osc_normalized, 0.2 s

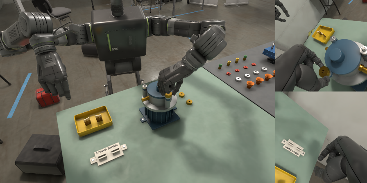R 565 -220 1049, 0 1 -100, 97 26 0, 7, tips 15 31 124, 15 63 125, 6 44 74, -10 40 66, -22 39 60. L 561 127 981, 1 -1 -100, 20 98 -1, 13, tips 17 -28 124, 16 -66 125, 6 -45 63, -10 -43 56, -22 -41 51. Base. Camera 1037 -51 1417, -76 10 -65, 17 98 -5

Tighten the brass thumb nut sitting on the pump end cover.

[0.002, -0.005, -0.002, 0.000, 0.000, 0.000, 0.85, 0.000, 0.000, 0.000, 0.000, 0.000, 0.000, 0.000, 0.000, 0.000, 0.000, 0.000, 0.000, 0.000, 0.000, 0.000, 0.000, -0.004, -0.001, -0.002, 0.010, -0.272, 1.00, 0.000, 0.000, 0.000, 0.000, 0.000, 0.000, 0.000, 0.000, 0.000, 0.000, 0.000, 0.000, 0.000, 0.000, 0.000, 0.000, 0.000, 0.000]
